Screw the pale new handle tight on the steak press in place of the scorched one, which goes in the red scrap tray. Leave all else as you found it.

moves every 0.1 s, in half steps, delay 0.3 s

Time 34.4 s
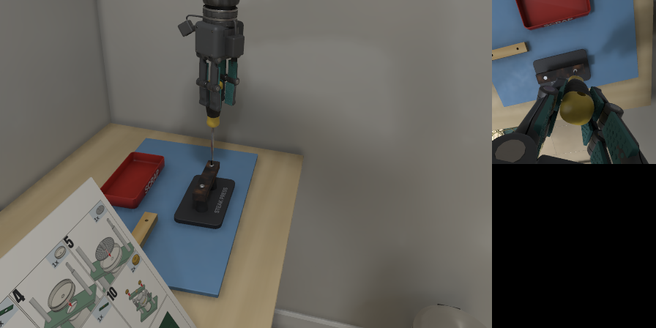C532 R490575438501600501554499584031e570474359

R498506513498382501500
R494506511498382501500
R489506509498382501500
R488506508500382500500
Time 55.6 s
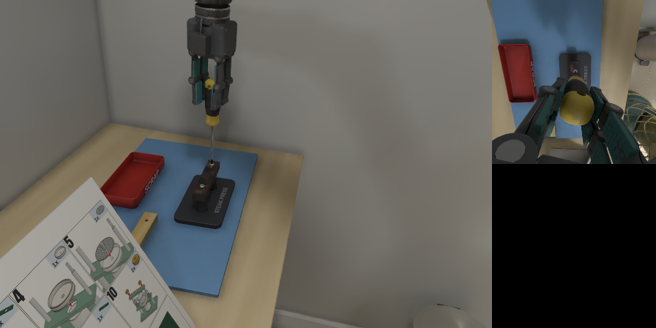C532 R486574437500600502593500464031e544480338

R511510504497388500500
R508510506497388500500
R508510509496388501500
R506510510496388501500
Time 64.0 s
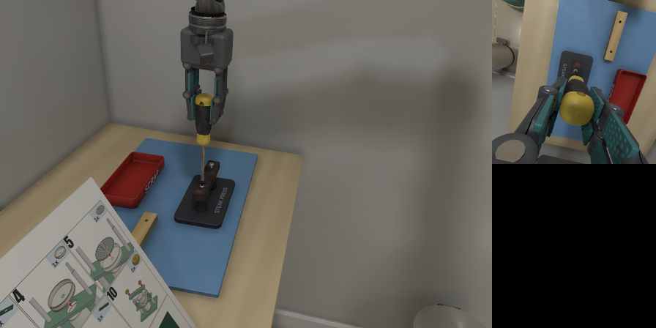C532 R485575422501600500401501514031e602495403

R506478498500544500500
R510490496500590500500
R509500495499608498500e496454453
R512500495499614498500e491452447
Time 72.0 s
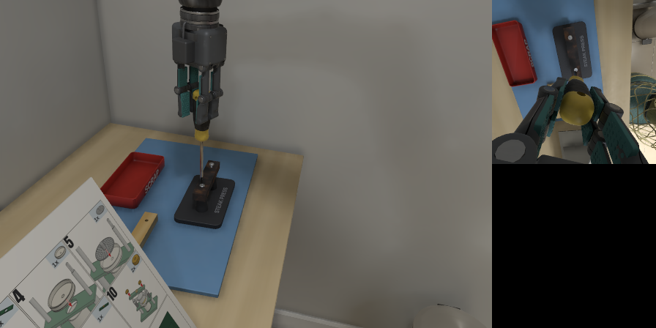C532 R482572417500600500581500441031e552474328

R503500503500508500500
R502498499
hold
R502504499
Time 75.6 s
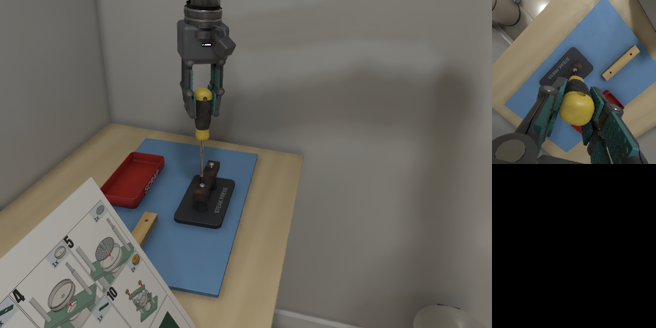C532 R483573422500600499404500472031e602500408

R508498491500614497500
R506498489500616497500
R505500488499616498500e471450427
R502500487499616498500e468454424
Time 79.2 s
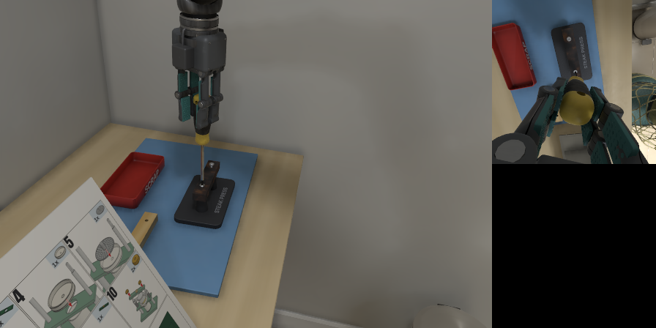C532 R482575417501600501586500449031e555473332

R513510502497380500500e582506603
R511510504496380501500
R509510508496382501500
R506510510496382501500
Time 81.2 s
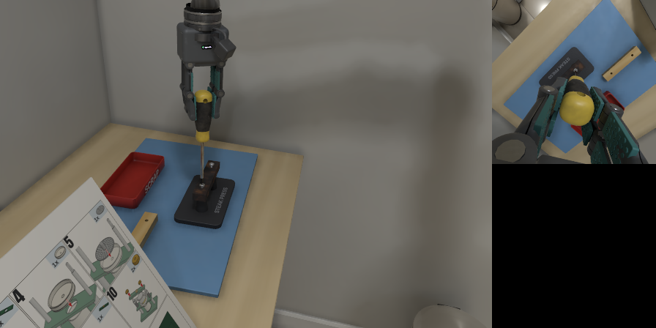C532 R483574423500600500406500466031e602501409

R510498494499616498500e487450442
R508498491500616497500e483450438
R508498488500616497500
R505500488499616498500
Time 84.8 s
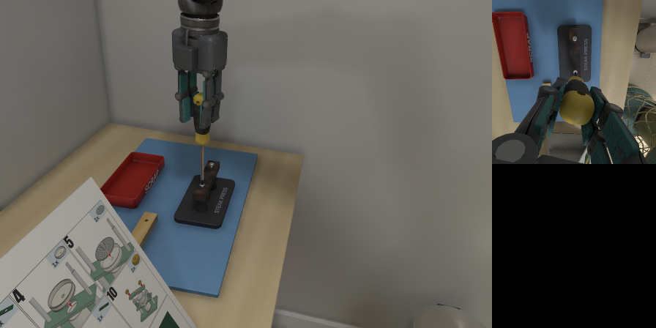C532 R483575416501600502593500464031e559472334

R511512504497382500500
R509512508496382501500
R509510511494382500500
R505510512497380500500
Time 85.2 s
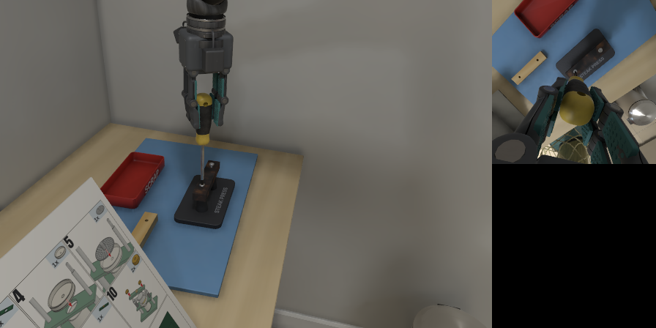C532 R485575416500600502587499549031e576469352

R502510511497380500500
R498510513497382500500
R498510513497382500500e541558599
R495510512498382501500e535562594
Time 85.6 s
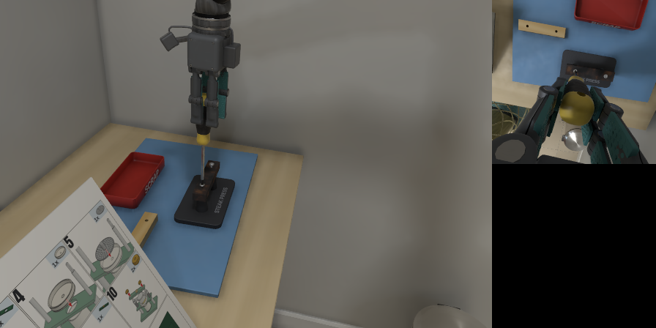C532 R487575418500600501517499598031e591475372

R492510509498382501500e526562584
R488510508500382500500e518562575
R487510506500382500500
R487508503500384503500
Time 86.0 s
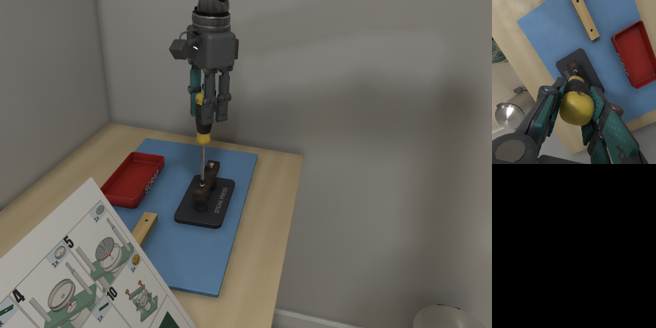C532 R486575421500600501435500576031e599486392

R490506501500388503500
R492496499500420503500
R497482500
R502478499501524502500
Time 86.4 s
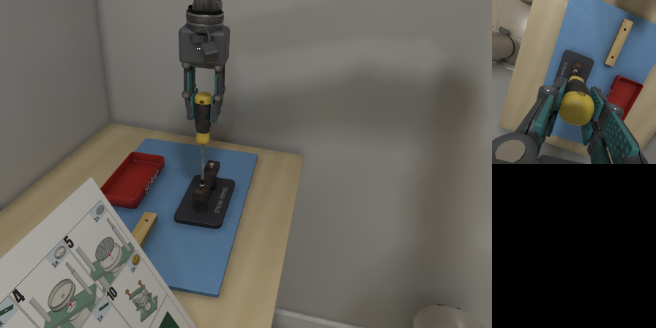C532 R484575422501600500401501510031e601497405

R509486495500576500500e503468470
R512496495500604500500e500458460
R510500496500614500500e495452449
R510498494499616498500
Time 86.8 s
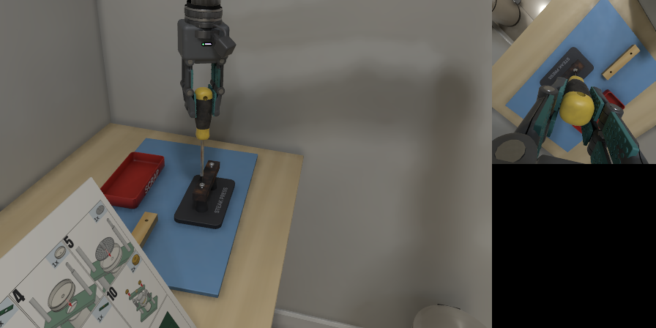C532 R483573422500600500405500468031e602500407

R508498488499616498500
R505498488500616497500
R505500488500616497500
R501498489500616500500e466452421
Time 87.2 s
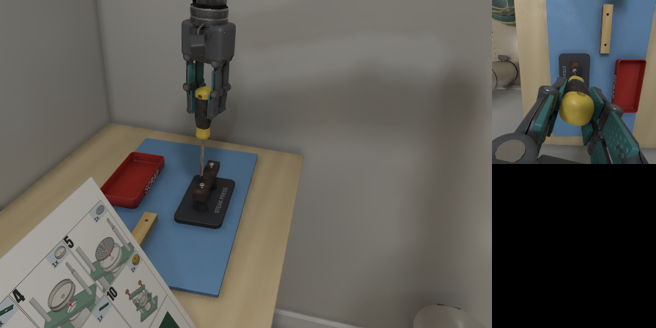C532 R486572421500600499415500553031e601490397

R499498487500616500500e459458419
R498498489499616498500e449460414
R494500490499616498500e441466411
R492500491500616497500e435474411
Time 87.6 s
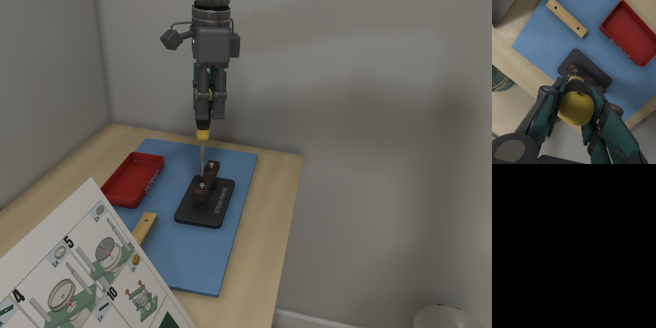C532 R487572419500600500487500599031e595478380

R492500494500616497500
R492500497502616499500
R490500498502616499500
R490498501500616500500
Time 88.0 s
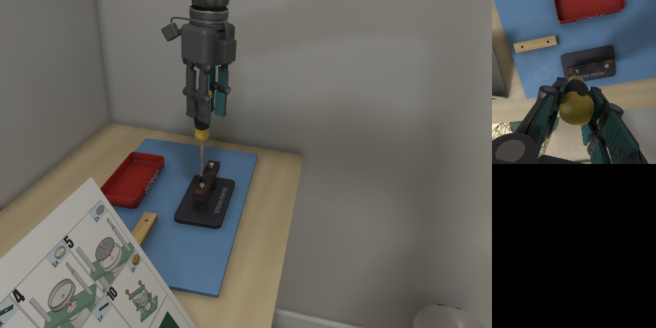C532 R486572417500600500568500573031e583471361

R490500504500616500500
R494500505500616497500
R494500505500614497500e425524435
R495500507502616499500
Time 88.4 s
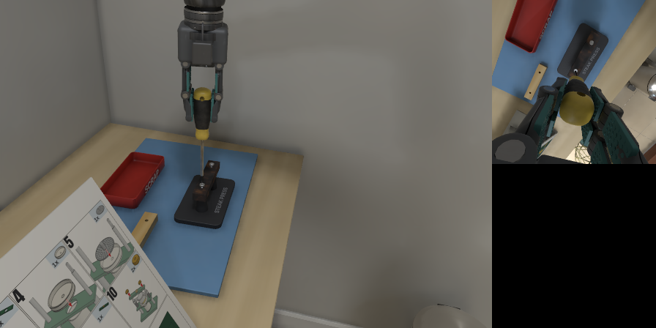C532 R483572417500600500600500494031e566470342

R499502508500616500500
R500500506500586500500
R498500501502538499500
hold
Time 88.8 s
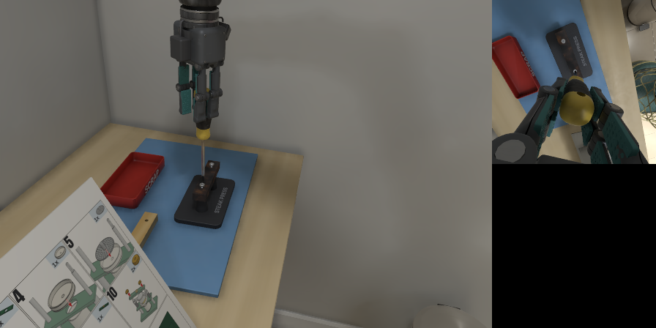C532 R482572418500600500559500419031e550475327

hold
R499502498
R497508500
R497514500498500501500
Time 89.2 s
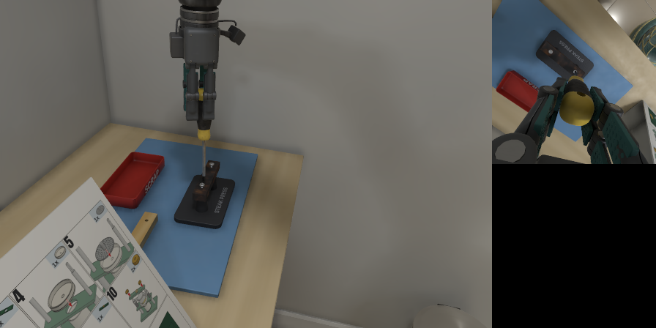C532 R482572419500600500524500403031e542478321

R499518498498492501500
R500518494498454501500
R502520490498414501500
R504520489498394501500
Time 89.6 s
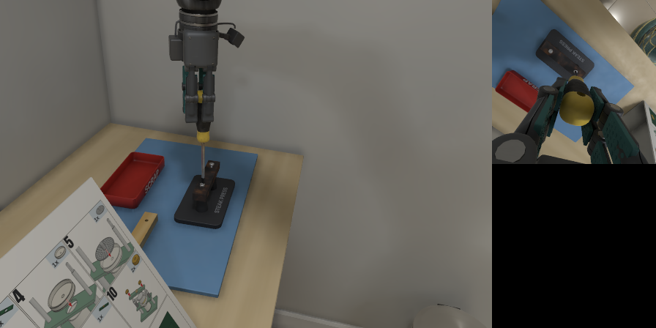C532 R481574419500600500524500403031e542479322

R506520489496390501500
R508520491496388501500
R509518492494388500500
R510518496494390500500
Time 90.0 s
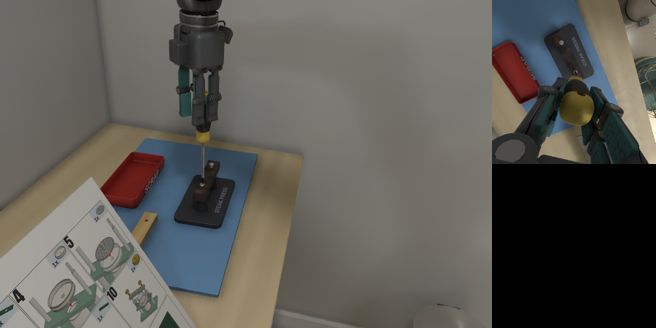C532 R482574417500600502570501428031e551474328

R511518498497390500500e577496595
R511518501497390500500
R511518504494390500500
R509518508494390500500
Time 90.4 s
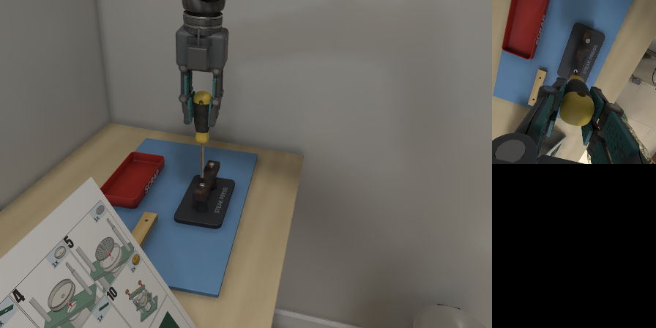C532 R484574416500600502600500502031e567470342

R508518509497388500500
R506518510497388500500
R505516512497390500500
R501516513497390500500e548548601
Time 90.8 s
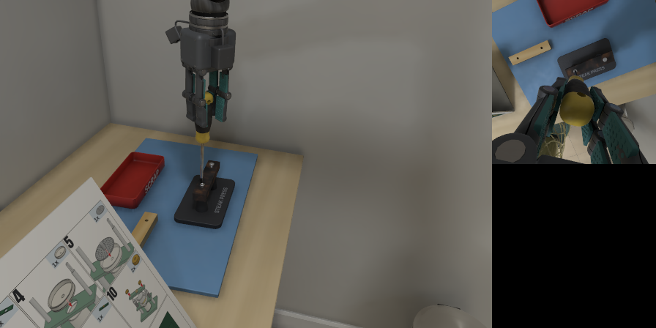C532 R486574417500600502567499574031e583471360

R501516513499390498500e541554599
R498516513499390498500e532556589
R495516512499390498500e524556580
R492516509500390500500e516556573
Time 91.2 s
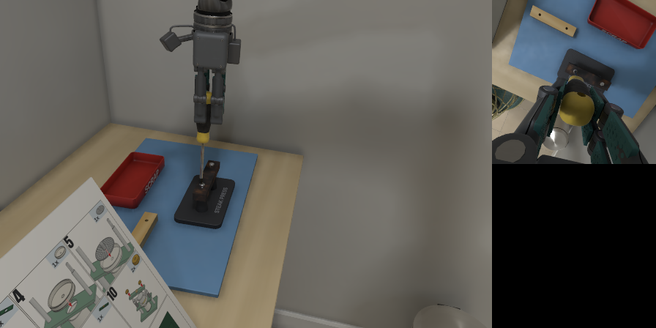C532 R487574419499600501491499600031e595478379

R491516508500388500500e514556568
R490516506502388499500e509556562
R488514505503398500500
R493514504501436502500
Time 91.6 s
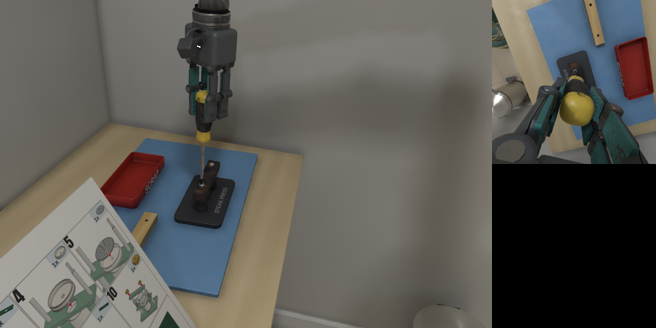C532 R486574421500600500422500562031e601489396

hold
R498514501501494502500
hold
hold
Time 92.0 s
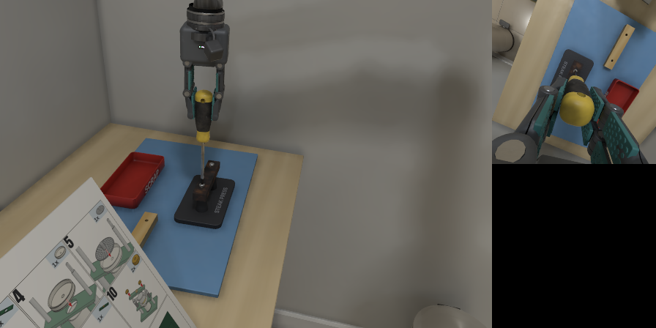C532 R484574422500600499400500499031e602498406

hold
R500494500501500502504
R502476506503506500500
R515464527507536499500
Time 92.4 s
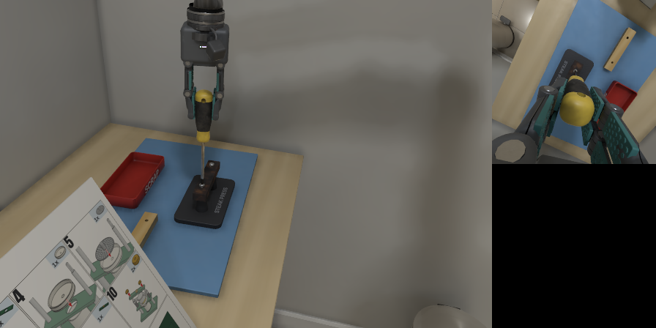C532 R484574422500600499400500496031e602498406

R529468549516568497500
R530490562520582493500e483456454
R519514568524586487500e451462453
R508534576522586483500e415476455
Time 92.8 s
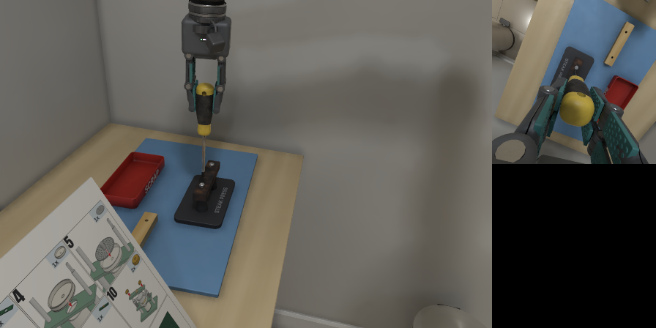C532 R485570425500600502400500508031e603496403

R499546581523586480500e388494463
R494552587518584479500e371520483
R491554596514580477500e365546501
R492554600509574476500e371570520
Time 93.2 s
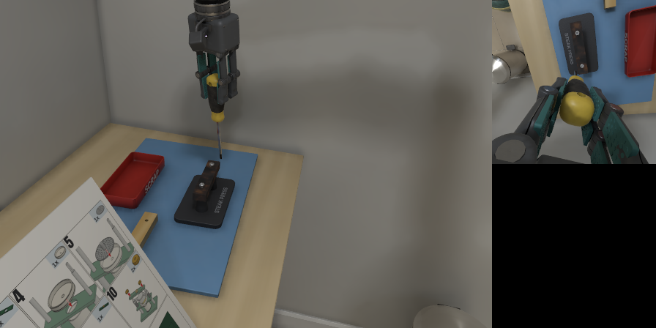C532 R490572440513598514424501566031e594488394

R493550599507568478500e383588533
R498546595506560479500
R501546589503552482500
R503548564499536487500
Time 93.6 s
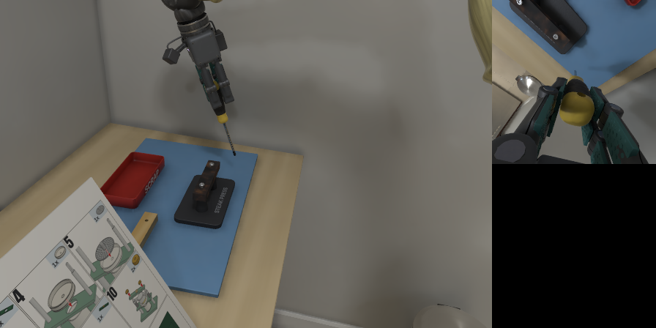C532 R489583460537593508475501597031e567497394

R502552533499518493500
R485544510502506499500
R463534506
R450542507
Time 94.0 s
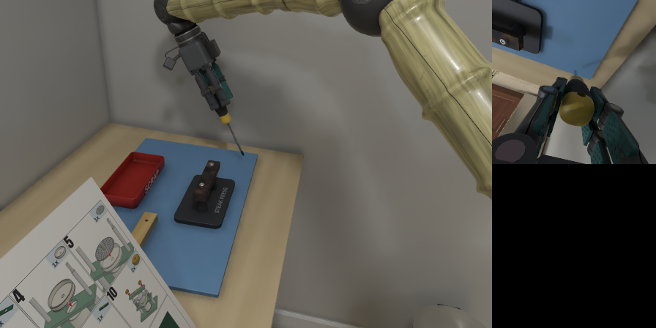C532 R488593478549587493514501599031e548519403

R450550509
R454552508
R457554506
R464558505
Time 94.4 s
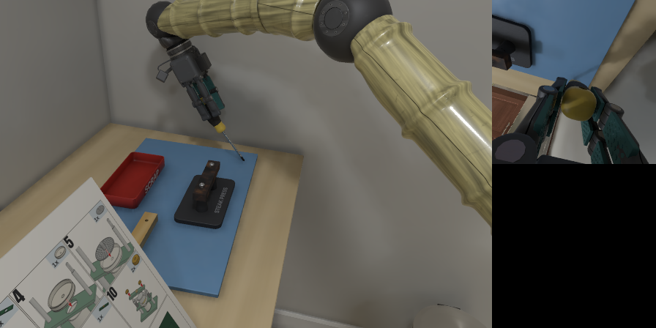C532 R483600480550586492516500599032e540530405

R471560504500500500500
R479556503
R483552502
R490542501
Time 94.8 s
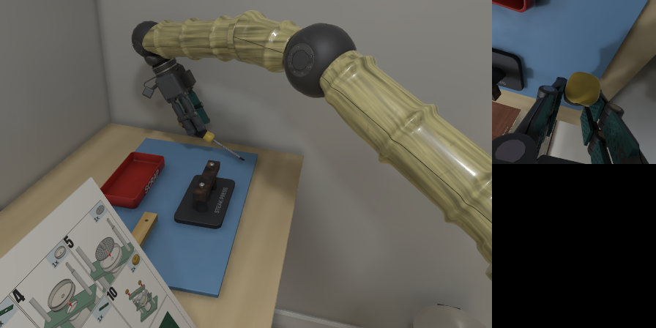C532 R473612482549587492516500599032e531546406

R494530500
R497514500
R499504498
hold
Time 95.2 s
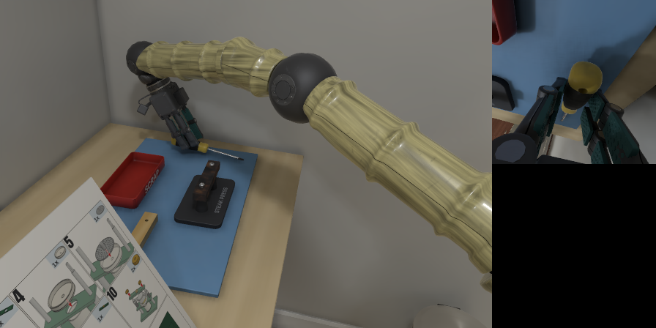C532 R468626483550586491516501599032e527557406

hold
R502498499500500500518
hold
hold
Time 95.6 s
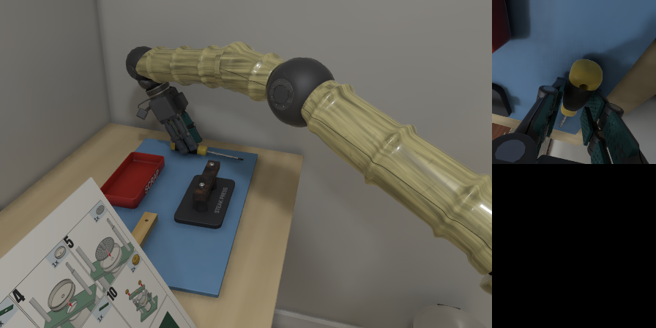C532 R468628483549586491516501599032e527558406

hold
hold
R496482501
R492460499
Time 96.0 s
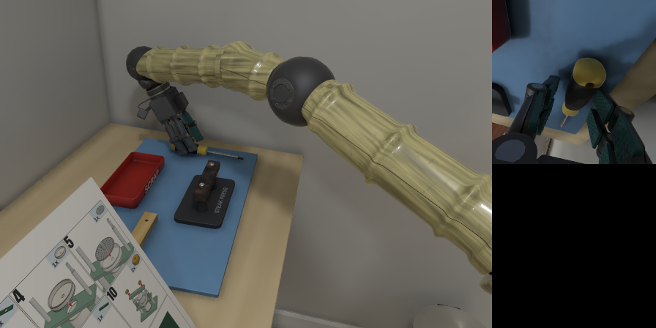C532 R468628483550586491516501599050e527558406

R493448495501486504500
R499444490502468511500
R504438486500458516500e550376488
R507446475499454517500e565376489
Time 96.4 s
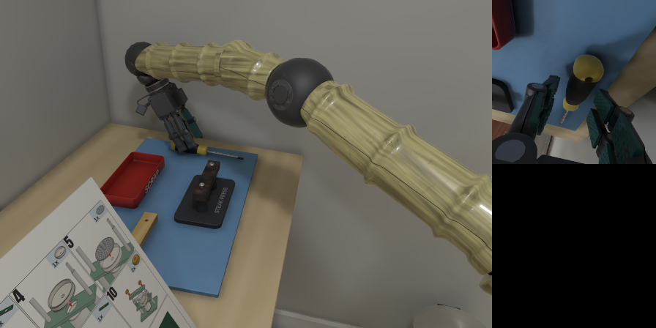C532 R467624483549586491516501599050e526558406

R513468457499452517500e580376491
R519480443496450517500e604394507
R523482429495446518500e621412519
R527488415490442519500e625420516
